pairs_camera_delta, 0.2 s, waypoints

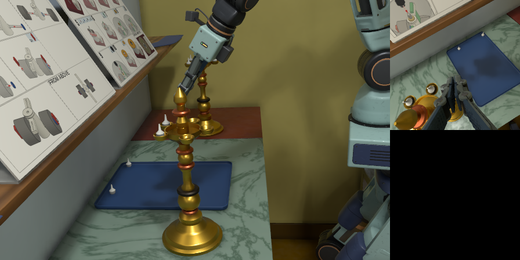R -31 -93 1014, -46 72 51, 40 -35 85, 2. Base. Camera 630, -7 -93 -36

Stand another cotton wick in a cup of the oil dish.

position x=+26 y=+9 z=-49 rotation rx=+0.1 ry=+0.9 rz=+0.4 grip=-1 | base forward=+0 left=+0 turn_left=+0.0
